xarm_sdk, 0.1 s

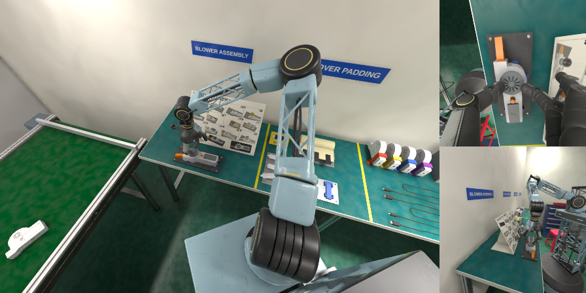R 652 104 906, -1 -1 -100, 72 -69 0, 31, tips 0 -28 176, 30 94 176, 0 26 178, -30 94 176. Camera 11 178 1714, 59 -21 -78, -33 -94 0
arm.set_servo_cartesian([652.2, 104.1, 905.5, 179.9, 0.9, 46.4])
arm.set_gripper_position(172)
arm.move_thumb(0.0, -27.7, 176.0)
arm.move_index(30.3, 93.9, 176.0)
arm.move_middle(0.0, 26.4, 178.3)
arm.move_ring(-30.3, 94.0, 176.0)

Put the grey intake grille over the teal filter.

arm.set_servo_cartesian([651.7, 104.4, 903.4, 180.2, 0.5, 23.4])
arm.set_gripper_position(90)
arm.move_thumb(0.0, -10.4, 170.0)
arm.move_index(30.3, 94.0, 175.9)
arm.move_middle(0.0, -1.0, 167.5)
arm.move_ring(-30.3, 94.1, 175.9)
